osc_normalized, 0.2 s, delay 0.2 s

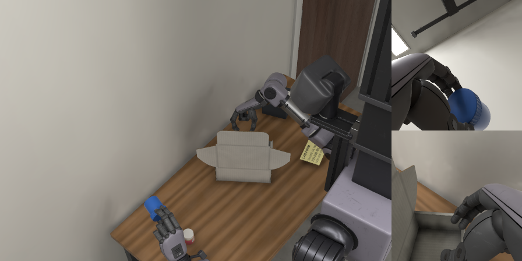R 575 -268 186, -19 42 -89, 97 23 -10, 42, tips 15 19 124, 23 75 125, 5 75 126, -11 40 66, -27 38 60. L 522 276 353, 94 -30 19, 21 4 -98, 47, tips 15 -12 125, 23 -75 125, 5 -73 125, -12 -43 56, -28 -40 51. Base. Camera -147 832 1702, 43 -50 -75, -80 -59 -8

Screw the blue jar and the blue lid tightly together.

[0.059, 0.024, -0.037, -0.011, -0.029, 0.044, 0.13, 0.000, 0.000, 0.000, 0.000, 0.000, 0.000, 0.000, 0.000, 0.000, 0.000, 0.000, 0.000, 0.000, 0.000, 0.000, -0.072, -0.131, -0.027, 0.299, 0.059, -0.233, 0.34, 0.000, 0.000, 0.000, 0.000, 0.000, 0.000, 0.000, 0.000, 0.000, 0.000, 0.000, 0.000, 0.000, 0.000, 0.000, 0.000, 0.000, 0.000]
